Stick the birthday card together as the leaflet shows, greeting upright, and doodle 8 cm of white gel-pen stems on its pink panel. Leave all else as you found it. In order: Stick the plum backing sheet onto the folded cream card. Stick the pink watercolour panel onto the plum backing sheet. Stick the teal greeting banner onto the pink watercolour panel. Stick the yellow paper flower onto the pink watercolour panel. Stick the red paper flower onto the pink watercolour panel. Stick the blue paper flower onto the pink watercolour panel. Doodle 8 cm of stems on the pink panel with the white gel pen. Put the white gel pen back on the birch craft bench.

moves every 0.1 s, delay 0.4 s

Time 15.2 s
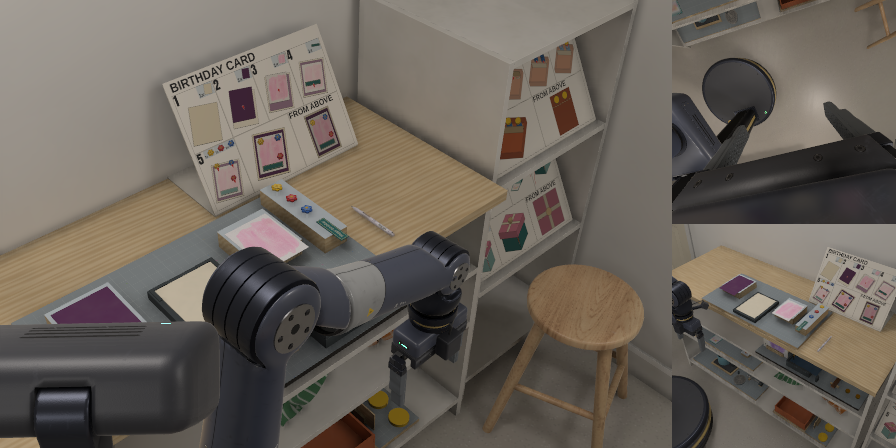C540 R532746456499600500573500569110e479651402

hold
B500498500
B500492500
R500500500 B501484500
B501477501
B501469501
B501462501
B502456501
B502450501
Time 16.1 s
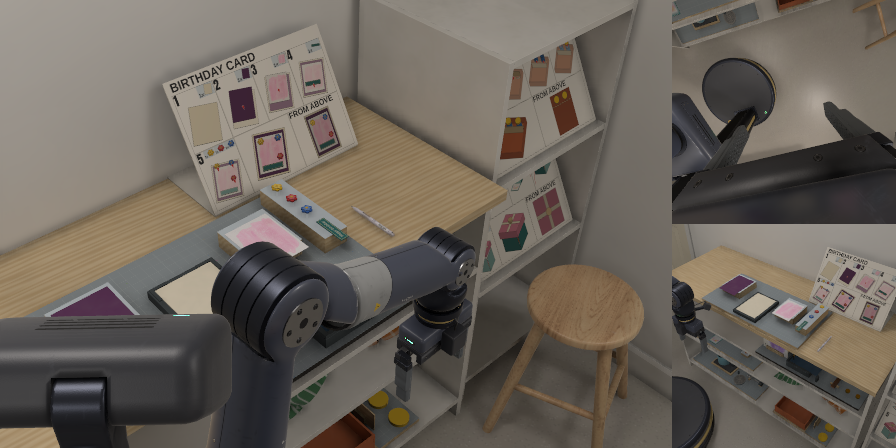C540 R536746461500600500573500569110e483651406

B502444501
B502440501
B502435502
R500500501 B502432502
B503431502
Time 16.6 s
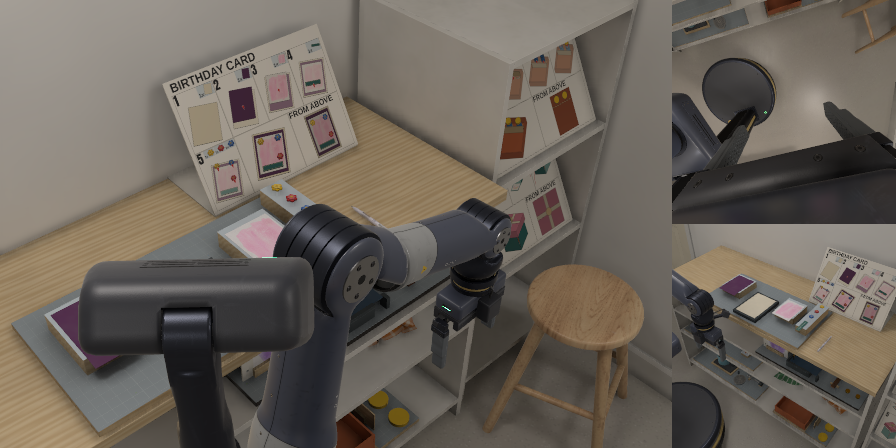C540 R553746479499600500573500569110e500651424

B503429502
B503428501
B502429501
B502430502
B502432502
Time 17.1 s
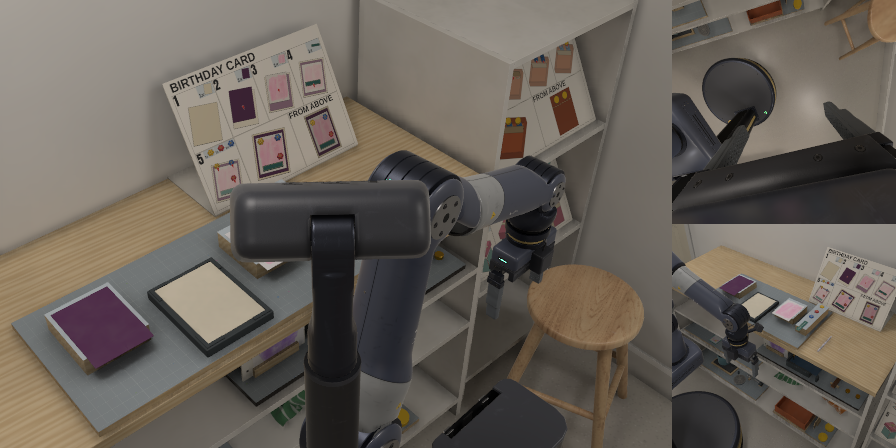C540 R578746506499600500572500569110e526651450

B503434502
B503438501
B502443501
B501448501
B501455501
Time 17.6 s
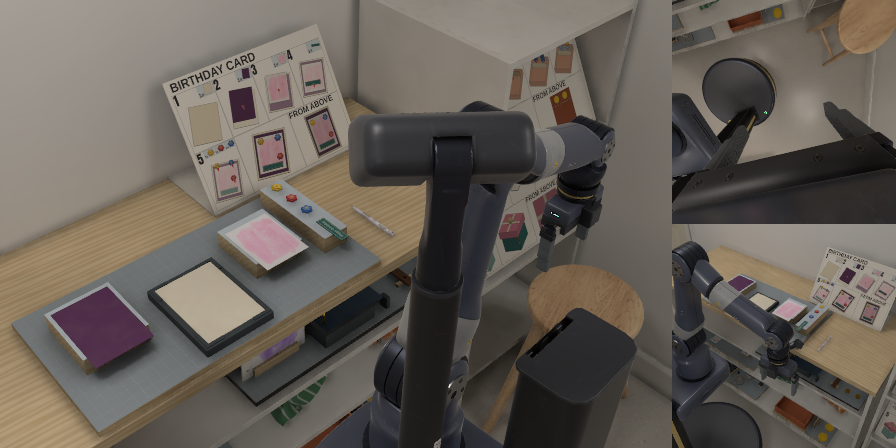C540 R604746533499600500572501570110e552651477

B502461501
B502468501
B501475501
B500482500
B500490500
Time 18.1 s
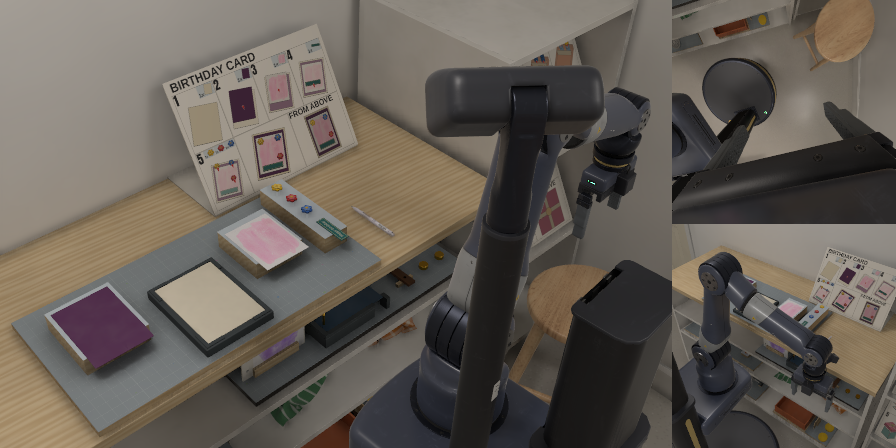C540 R622746552499600500571501570110e571651497

hold
hold
hold
hold
R477500507503496500460
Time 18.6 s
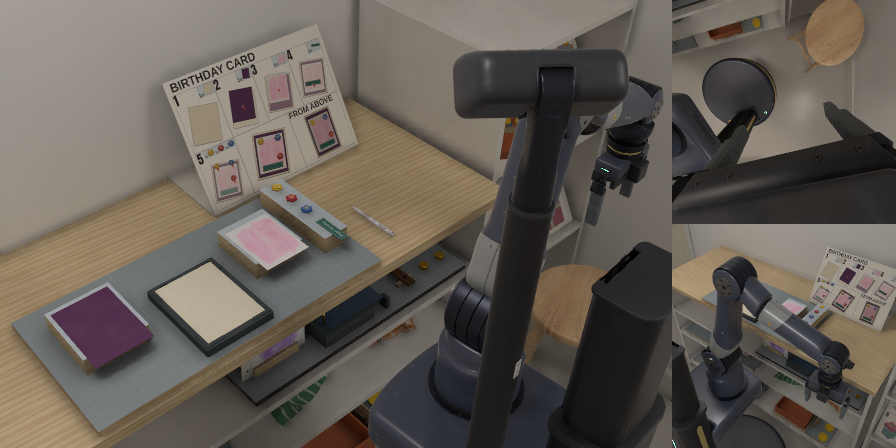C540 R628746559499600500571501570110e576651503

R455500514506492500460
R445499517508491499460
R446499517508491500464
R446499517508491500500
R446500517508491500500
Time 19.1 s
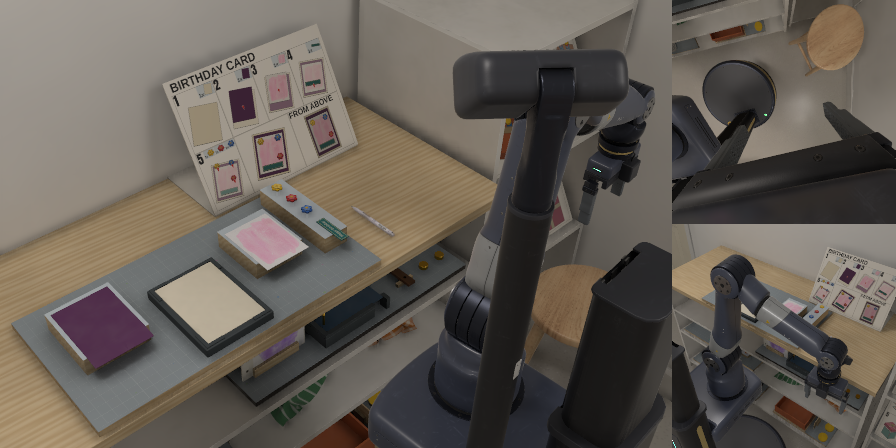C540 R618746561499600504567497574100e572650500

R446500515508491500500
R447500512508491500500
R446499508508491501500
R446499505508491501500
R447500501508491501500
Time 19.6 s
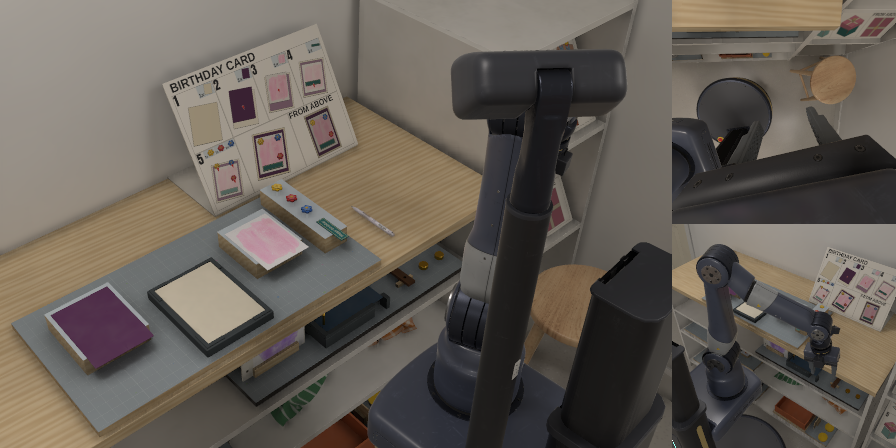C540 R590746570499598518554485583064e562648491

R447500498508491500500
R447500494508491500500
R448500491508490501500
R448501487508490501500
R448501484508491501500
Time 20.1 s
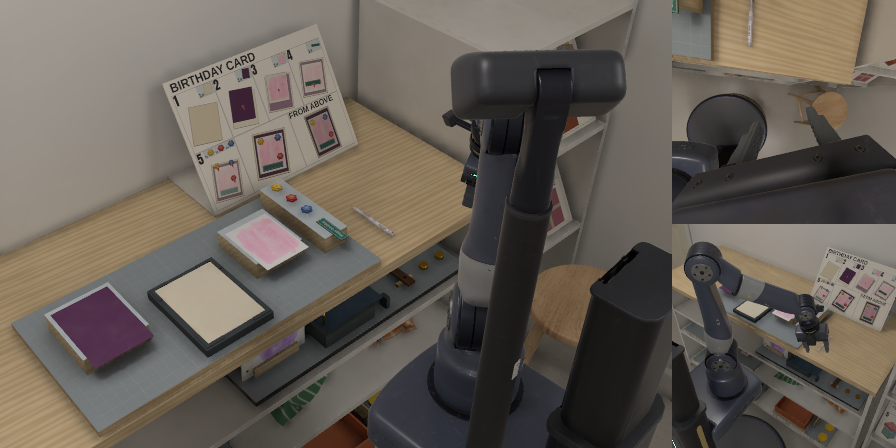C540 R561746572496595532540473588064e559647481

R447500481508491500500
R448500480507491500500
R448501478507490501500
R449501478507490501500
R449500477508491501500
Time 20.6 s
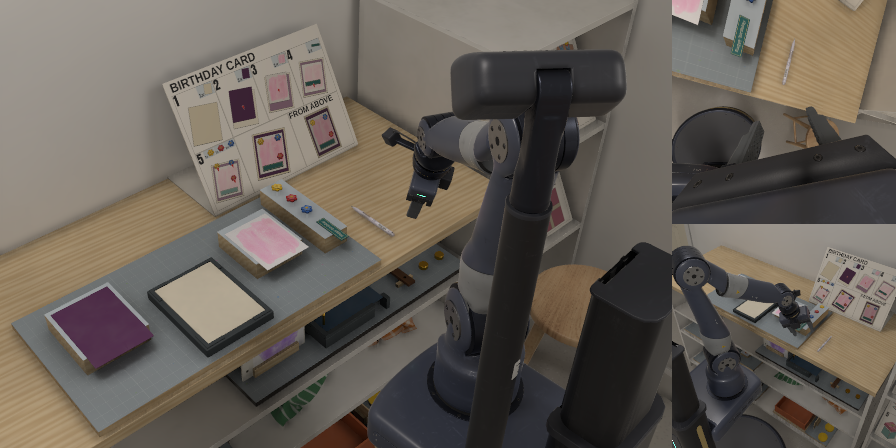C540 R533747565490589544525459588064e563648472

R450501475508491500500
R450502473507490500500
R451502473507490501500
R453502472507491501500
R453502470507491501500
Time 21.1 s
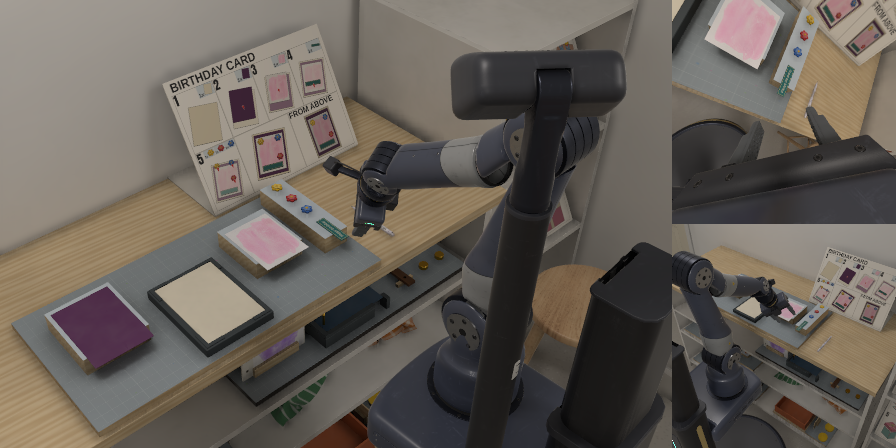C540 R506747553482582554510447584064e567648476

R454502468507490500500
R456502467507490500500
R456502466508491500500
R457503465508491500500
R458503463507491500500
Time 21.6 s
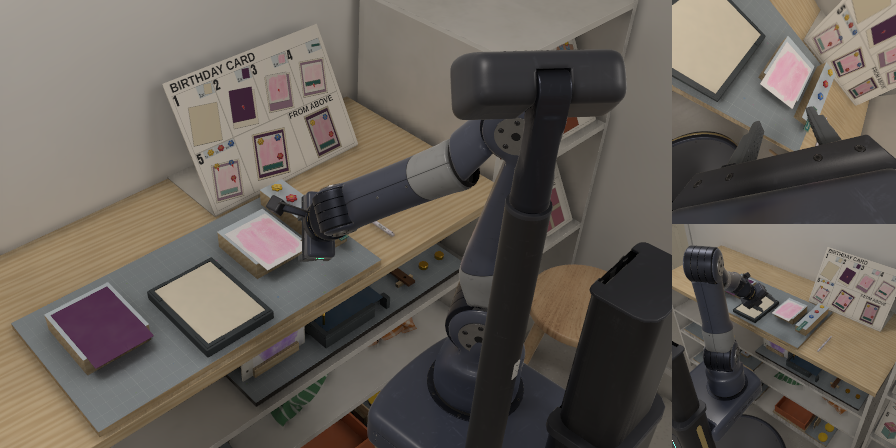C540 R483748538474575560497437577064e560647484

R459503463507491500500
R459503463507490500500
R460503462507490500500
R461503462507491501500
R460503462508491500500
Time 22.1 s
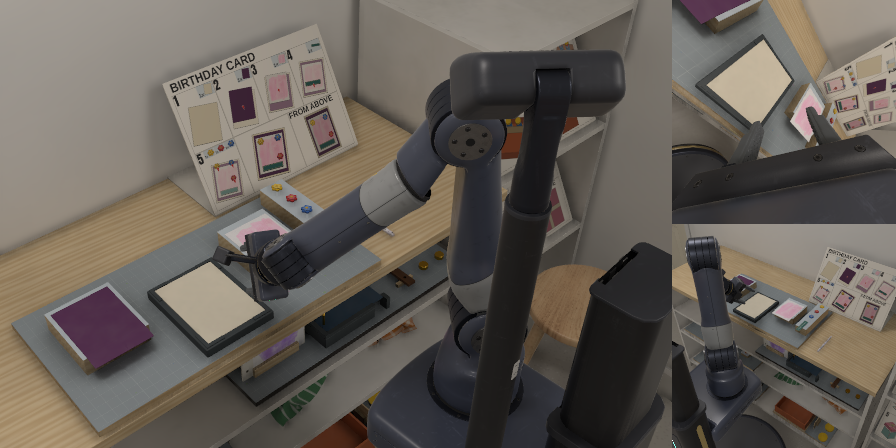C540 R460750519464567565484427566064e542649484

R460503462508491500500
R460503462507490500500
R460503462507490500500
R463502465507491500500
R478501478
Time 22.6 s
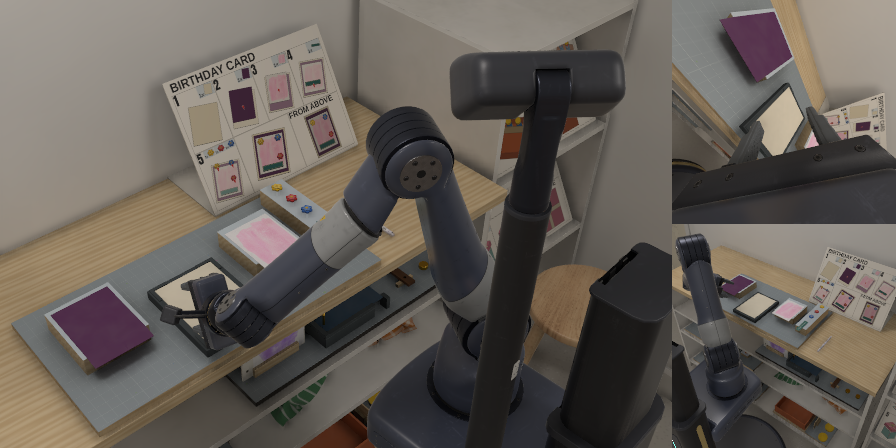C540 R435752497452556567473417549064e520657473

R494500493501498501500
hold
R501499501
hold
hold
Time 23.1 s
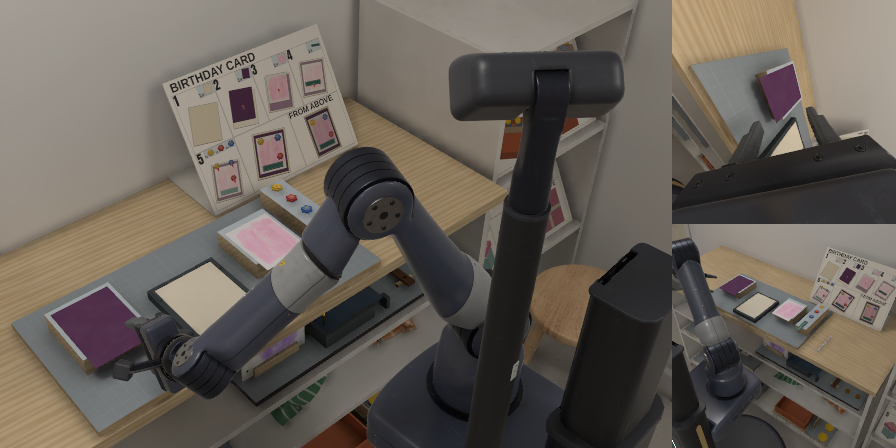C540 R420753482444550566467413538064e510664465

R501499502
R502498502
hold
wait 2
R495511507505500504500
R490522513511500509500
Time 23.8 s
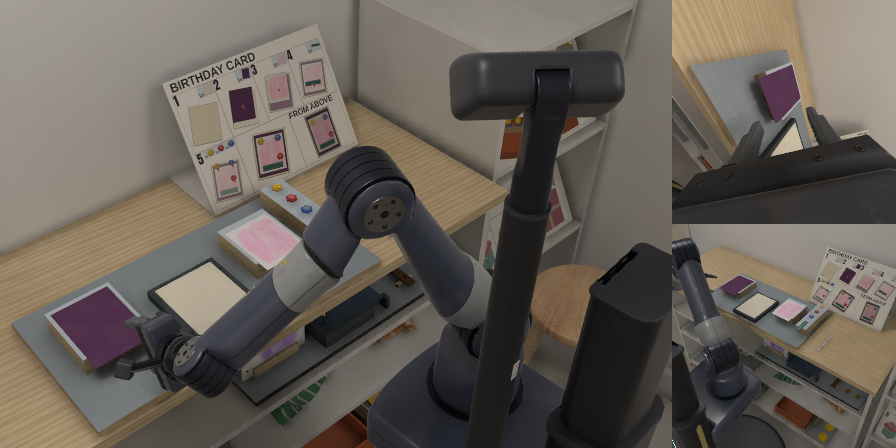C540 R421753483444550566468413538064e510664466

R488528516513500511500
R488526515513500511500
R489525515513500511500
R489523515511499511500
R487516516508499507500
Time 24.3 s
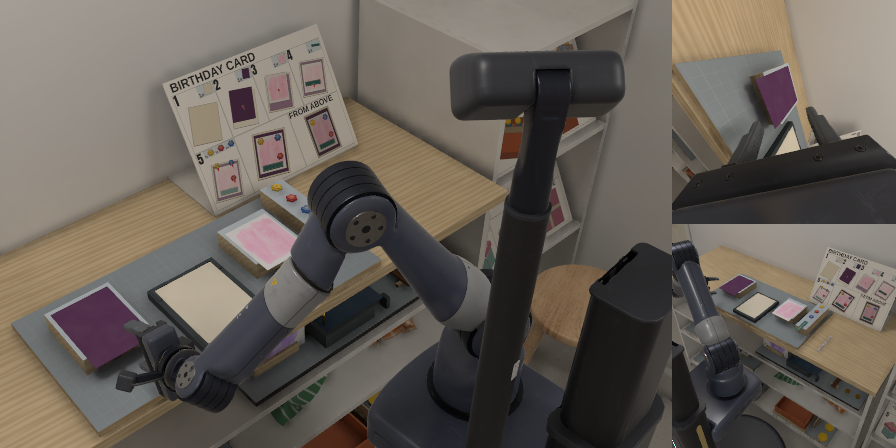C540 R418759486440538570475407529064e504668464

R486508518504500503500
R486503519
R487501518
R492500511
hold
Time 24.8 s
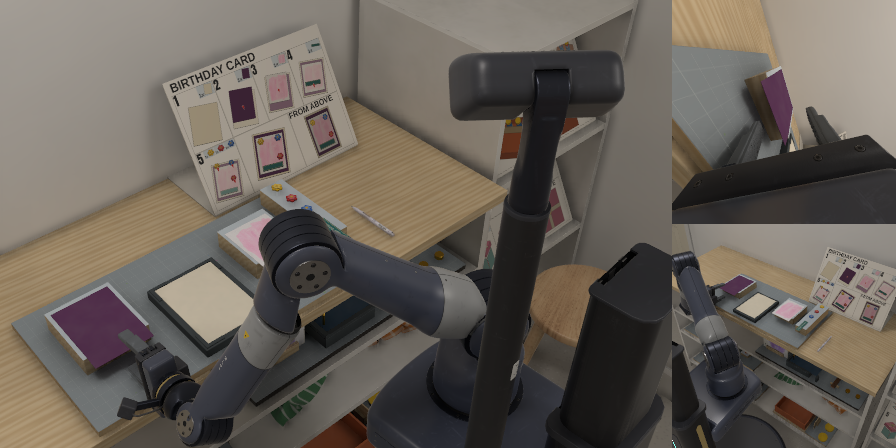C540 R410771496435513575491401510064e486688463

hold
R501499500500500501460
R501499500500500501460
R501499500500500500460
R501499500500500500460
R501499500500500500460
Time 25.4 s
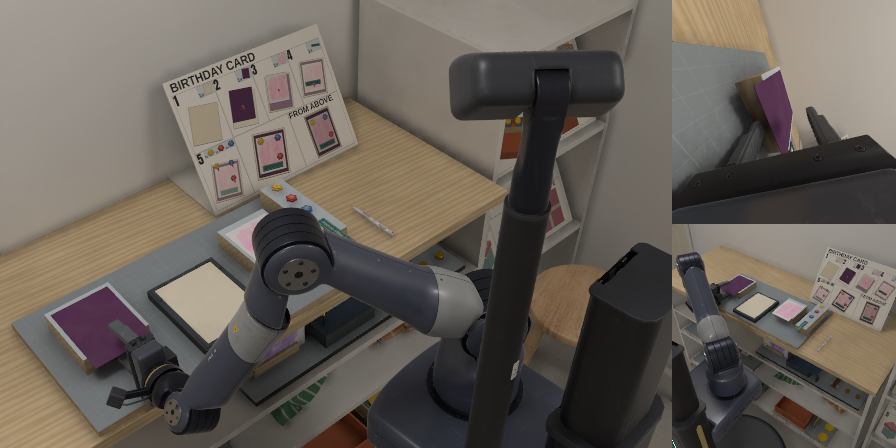C540 R406771501435513575491401510064e484690466

R501500500500500500464
hold
R501499501
hold
hold
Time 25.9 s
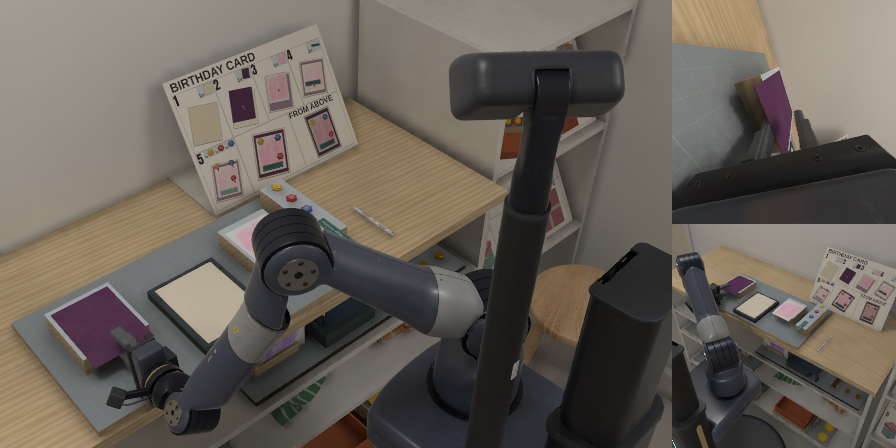C540 R406771501435513575492401510023e484690466

hold
hold
R498483504
R496466506
R497457508
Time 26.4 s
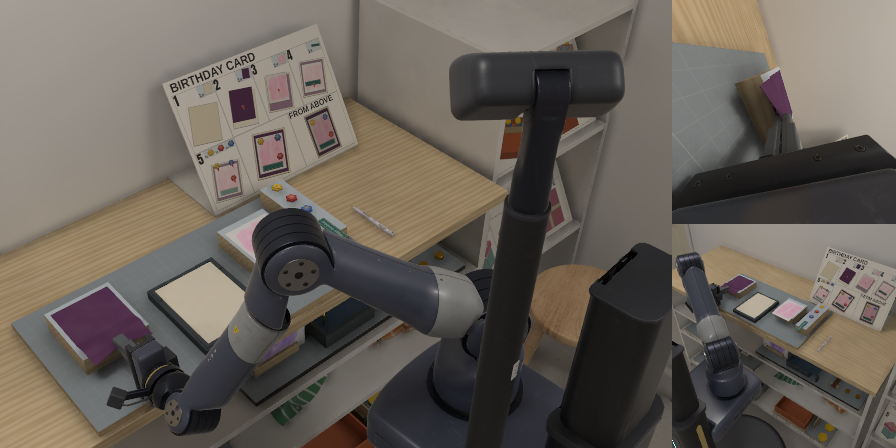C540 R406771500435513575491401510001e484690466

R501453507
R502455513
R505456517
R510465522
R516473526
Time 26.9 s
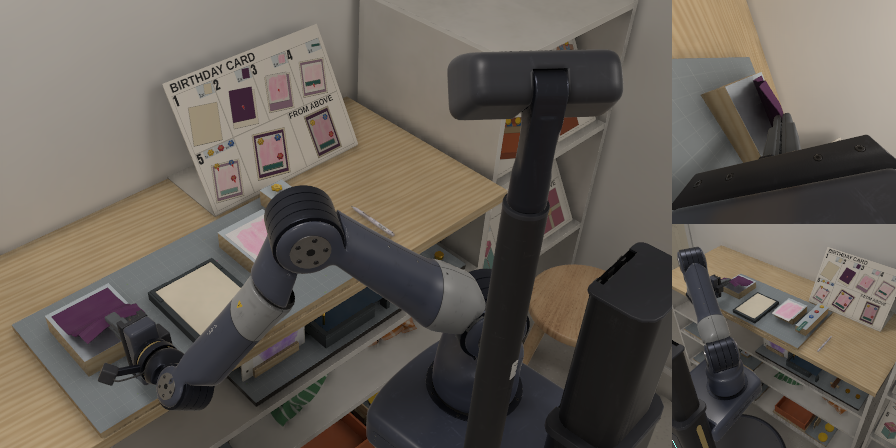C540 R403756504435514575491401510001e491680470

R525484529
R532493531
R536498532
R536500531
R535501530
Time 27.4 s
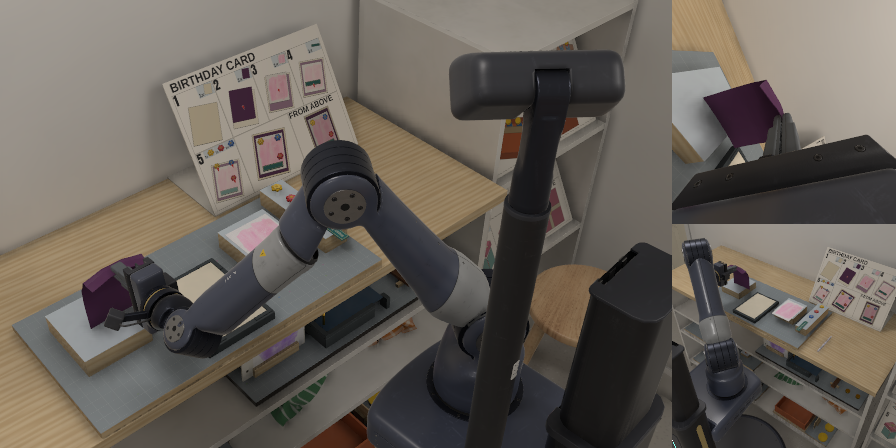C540 R410739516435513575491401510001e503667478

R532502528
R530503525
R526503522
R516502513
hold
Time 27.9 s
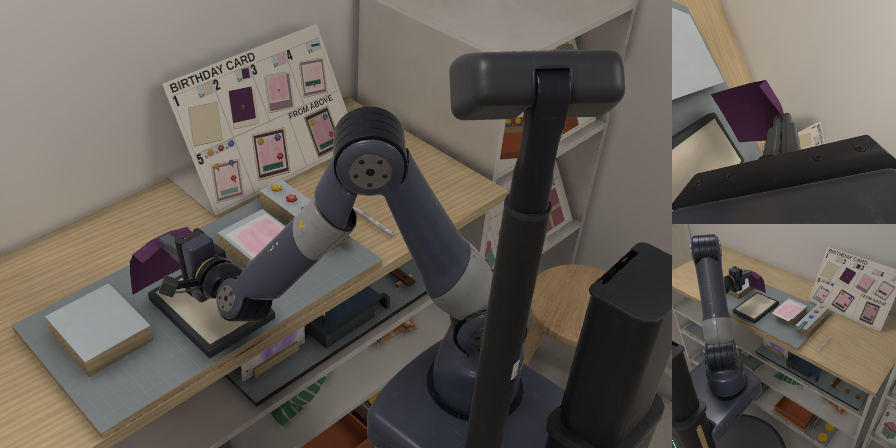C540 R429740532435513575492401510001e512660486

hold
hold
R504512498501500500500
R507524495
R511526489
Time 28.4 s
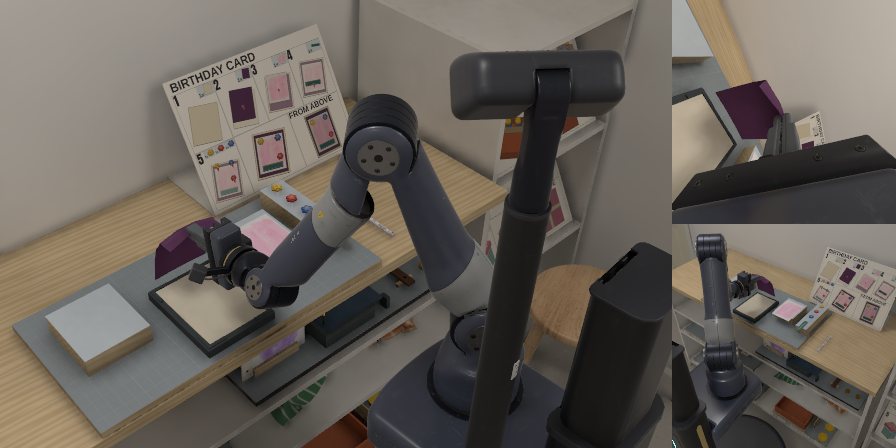C540 R436741538435513575492401510001e515659489

R515521483
R518519481
R518519481
R517521482
R516523484
